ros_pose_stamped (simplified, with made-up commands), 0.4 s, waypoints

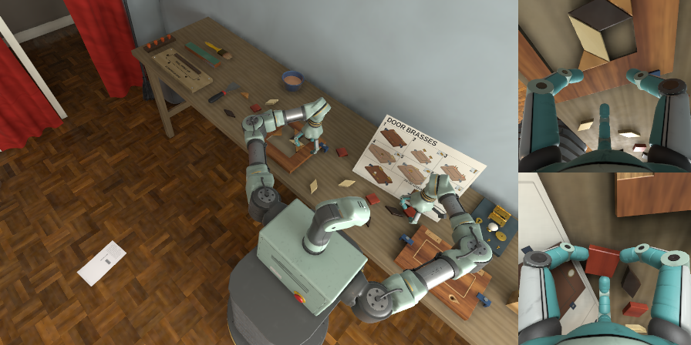R 589 -164 829, 0 0 -100, -82 58 0, 48, tips 0 -33 136, 28 16 133, -28 16 133. L 507 370 885, -2 2 -100, 98 18 -1, 71, tips 0 44 146, 37 -22 146, -38 -22 145. Base. Camera -336 -91 1995, 42 38 -83, 71 -70 4
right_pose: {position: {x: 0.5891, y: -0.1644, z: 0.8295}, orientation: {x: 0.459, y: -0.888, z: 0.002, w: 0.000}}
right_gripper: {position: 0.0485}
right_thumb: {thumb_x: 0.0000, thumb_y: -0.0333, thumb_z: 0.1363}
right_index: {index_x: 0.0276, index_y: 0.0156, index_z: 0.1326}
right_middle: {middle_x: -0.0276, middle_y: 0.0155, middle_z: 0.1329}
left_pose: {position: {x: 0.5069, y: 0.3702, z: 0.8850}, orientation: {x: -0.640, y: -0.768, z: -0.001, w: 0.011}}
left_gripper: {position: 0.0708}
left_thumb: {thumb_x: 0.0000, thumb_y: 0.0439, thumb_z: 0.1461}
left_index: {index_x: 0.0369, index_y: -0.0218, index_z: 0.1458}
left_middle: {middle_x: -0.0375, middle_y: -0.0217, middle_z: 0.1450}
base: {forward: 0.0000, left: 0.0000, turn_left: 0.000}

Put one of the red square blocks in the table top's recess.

right_pose: {position: {x: 0.5873, y: -0.1713, z: 0.8549}, orientation: {x: 0.464, y: -0.886, z: -0.003, w: -0.001}}
right_gripper: {position: 0.0338}
right_thumb: {thumb_x: 0.0000, thumb_y: -0.0296, thumb_z: 0.1343}
right_index: {index_x: 0.0209, index_y: 0.0123, index_z: 0.1301}
right_middle: {middle_x: -0.0225, middle_y: 0.0132, middle_z: 0.1308}
left_pose: {position: {x: 0.5127, y: 0.2523, z: 0.8851}, orientation: {x: -0.729, y: -0.685, z: 0.002, w: 0.007}}
left_gripper: {position: 0.0701}
left_thumb: {thumb_x: 0.0000, thumb_y: 0.0435, thumb_z: 0.1450}
left_index: {index_x: 0.0368, index_y: -0.0215, index_z: 0.1455}
left_middle: {middle_x: -0.0368, middle_y: -0.0217, middle_z: 0.1451}
base: {forward: 0.0001, left: -0.0001, turn_left: 0.000}
